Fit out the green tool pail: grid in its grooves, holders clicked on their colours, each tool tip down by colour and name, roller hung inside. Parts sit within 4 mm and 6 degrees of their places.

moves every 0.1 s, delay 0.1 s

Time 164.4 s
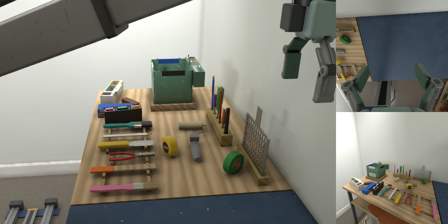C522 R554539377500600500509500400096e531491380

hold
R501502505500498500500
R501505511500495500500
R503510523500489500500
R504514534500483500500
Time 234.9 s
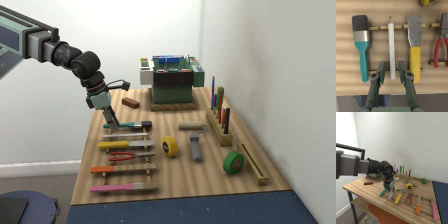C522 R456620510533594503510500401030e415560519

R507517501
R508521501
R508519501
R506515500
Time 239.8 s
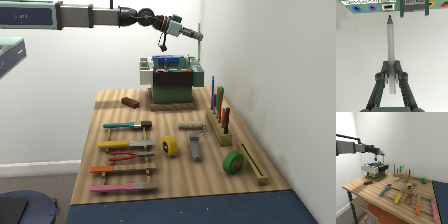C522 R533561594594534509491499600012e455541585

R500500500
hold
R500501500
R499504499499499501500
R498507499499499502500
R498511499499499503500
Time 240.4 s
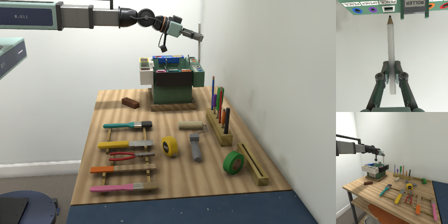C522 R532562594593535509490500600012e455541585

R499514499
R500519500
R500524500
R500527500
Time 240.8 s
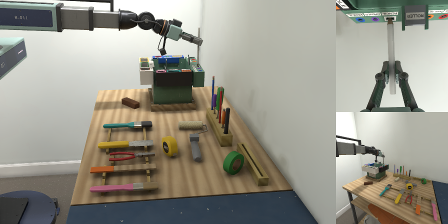C522 R532568594592537509490500599012e455546584

R500527500
R500524500
R500518500
R499511500
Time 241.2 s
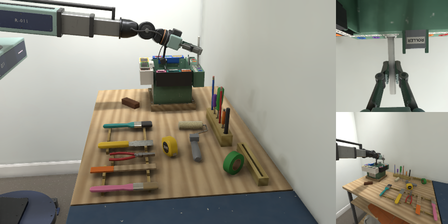C522 R532576594593537509490500599012e455552584

hold
hold
R500500500
hold
R500500500500500500512
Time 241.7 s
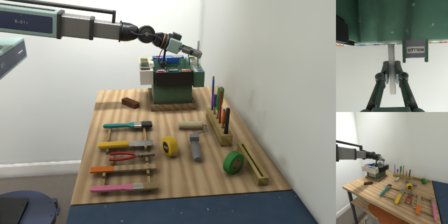C522 R532579594592537509490500599012e455554584

hold
hold
hold
R499500500
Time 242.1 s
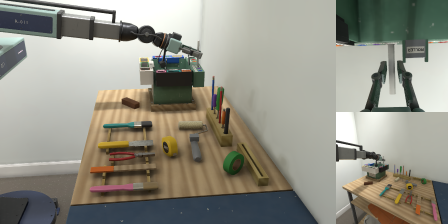C522 R532579594592537509490500599024e455554584

R494498499
R486494499
R478488498
R475484495501501501500
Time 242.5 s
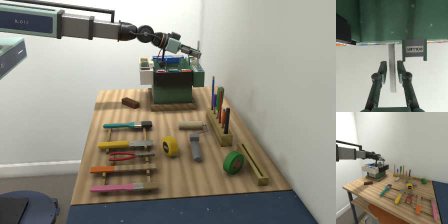C522 R530578593592537509490500599024e453553584

R486487481503506507500
R502492464506511514500
R516498449509516520500
R521502441511519524500
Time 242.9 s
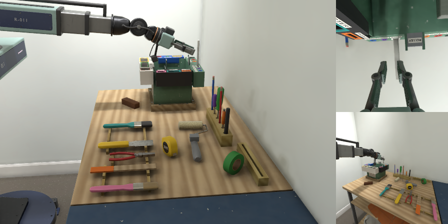C522 R525573585589546504498495600024e452544579

R521503438512521526500
R521504437512521526500
R521504436511521526500
R521503437511521526504
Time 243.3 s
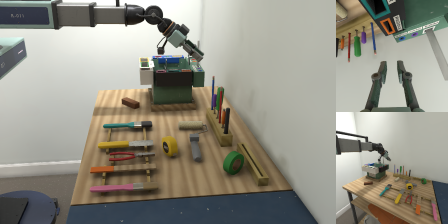C522 R533575563570571493526484595024e471533565

R521503437511521526500
R521503438512521526500
R520503438512520527500
R520503438512520527500
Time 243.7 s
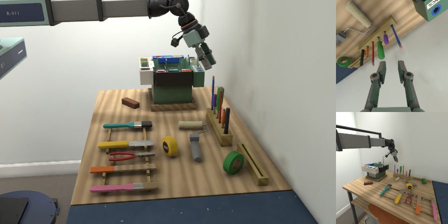C522 R540576541541591490555484582028e495525546

R520505438512520527500
R520510441511520525500
R516526452509516520500
R511542467506511515500
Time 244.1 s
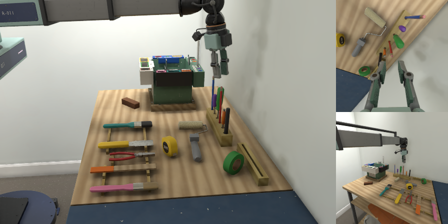C522 R548578519509600498577494564028e520524522

R505550483503506508500
R502547493
R500536499
R500526501
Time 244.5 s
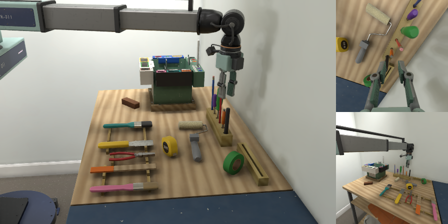C522 R550593513499600503581500558028e526536517

R500514501
hold
hold
hold
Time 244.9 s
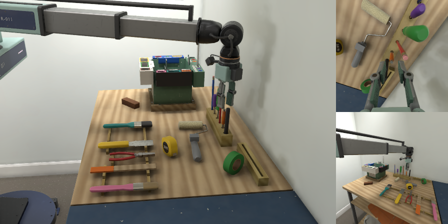C522 R549600513499600502581499558028e526542517

R500505500
R500512500
R500519501
R500523501
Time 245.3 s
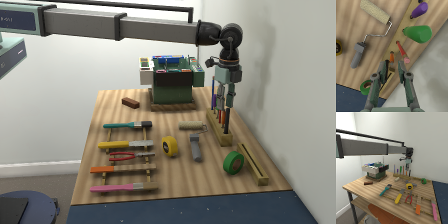C522 R549603513499600502581499558028e526545517

R499521502
R499517501
R500510501
R500504500499500500472
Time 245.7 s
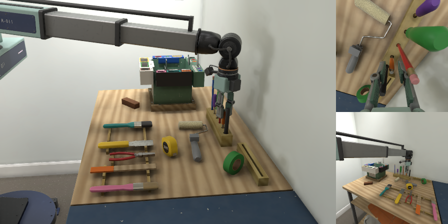C522 R549610513499600502581499558028e525551518

R500501500
hold
hold
hold
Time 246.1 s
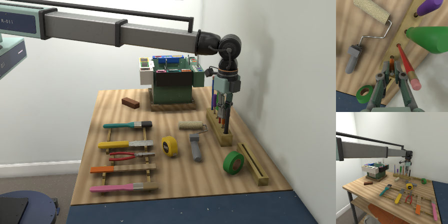C522 R549610513499600501581500558010e525551518

hold
R500499500
R500492500
R500484500
R500473500
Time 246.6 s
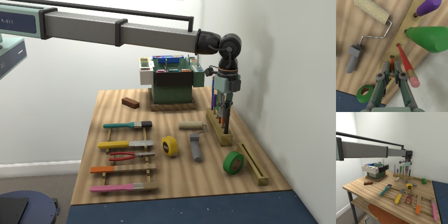C522 R549609513499600501581500558010e525551518

R501465501
R503458506500501499500
R505452513500501498500
R507445520500501497500
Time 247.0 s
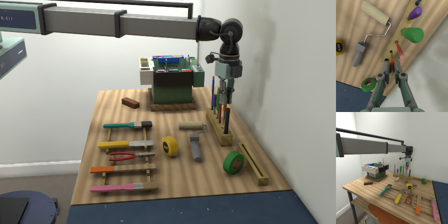C522 R550594515500600501582499558010e526537520

R509439524499500496500
R510435527499500495500
R510434528499500495500
R510433529500501495500
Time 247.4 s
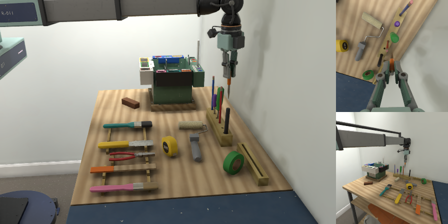C522 R553571524506600500582495557010e526516529

R510434529500501495500
R508436533500501495500
R505441539499500496500
R499451548499500497500
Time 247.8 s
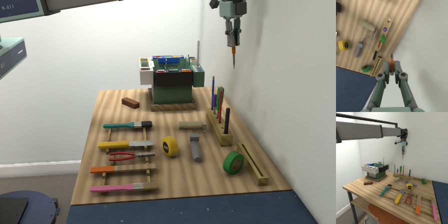C522 R556548536512599500582491557010e525496539

R494463557
R487480564500500500500
R482496567500500502500
R478511567500500503500
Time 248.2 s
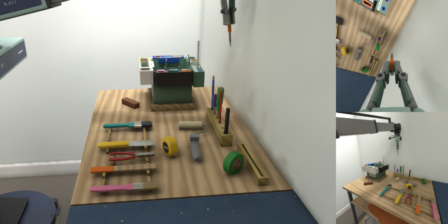C522 R554539555513599499582490557010e523488553

R476520565500500504500
R474526563501499504500
R474528562501499504500
R474528562501499504500
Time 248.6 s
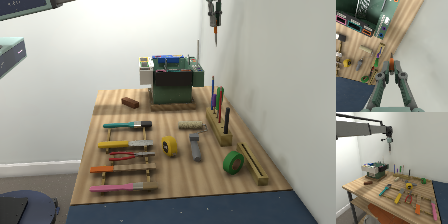C522 R544547581508600499582494557010e515495579

R474527563501500504500
R475527562501500505500
R476526559500500504500
R480525550500499504500
